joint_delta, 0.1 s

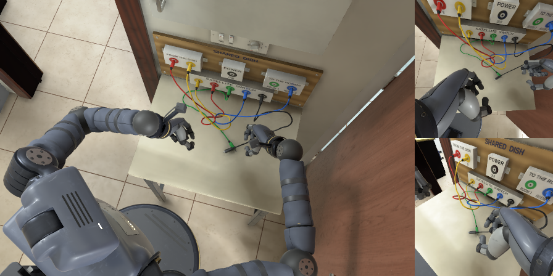R joints 70 41 -79 84 101 -57 4, 552 -100 153, -40 26 -88, 74 66 -14, 11, tips 17 29 106, 17 65 108, 6 44 74, -10 40 66, -21 39 59. L joints 36 25 -43 129 38 -104 126, 437 23 203, 2 -74 -67, -62 -53 57, 10, tips 17 -29 107, 17 -65 108, 6 -43 74, -10 -41 66, -22 -39 60. Torso joints 702. Base. Camera 181 -246 1368, 24 20 -95, 64 -77 0

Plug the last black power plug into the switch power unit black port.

R481485497475522504382501t499500500i500500500m500500500l500499499 L499501500500500501500501t501501500i500499500m500500500r500500501l500500500 B500500500
